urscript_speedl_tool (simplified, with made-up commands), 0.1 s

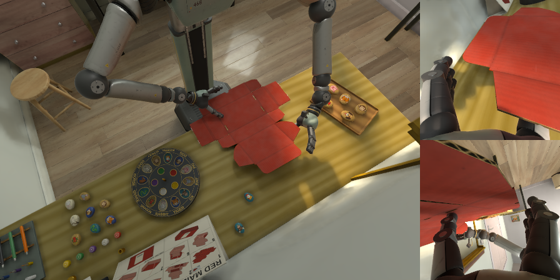R 12 949 548, 80 58 16, -11 -13 99, 126, tips 0 -73 146, 23 74 147, 0 74 147, -23 74 147. L 360 914 310, -49 34 -80, -63 50 60, 126, tips 0 76 145, 23 -74 147, 0 -74 147, -23 -74 147. Base. Camera 976, -3 94 34, 100 4 0

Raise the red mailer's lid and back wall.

right: speedl(in_tool([0.016, -0.003, -0.002, -0.10, -0.14, -0.17]), a=5)
right: rq_move(1)
right: set_thumb([0.000, 0.000, 0.000])
right: set_index([0.000, 0.000, 0.000])
right: set_middle([0.000, 0.000, 0.000])
right: set_ring([0.000, 0.000, 0.000])
left: speedl(in_tool([0.098, -0.022, -0.041, -0.19, 0.04, -0.02]), a=5)
left: rq_move(0)
left: set_thumb([0.000, 0.000, 0.000])
left: set_index([0.000, 0.000, 0.000])
left: set_middle([0.000, 0.000, 0.000])
left: set_ring([0.000, 0.000, 0.000])
set_base([0.000, 0.000, 0.00])
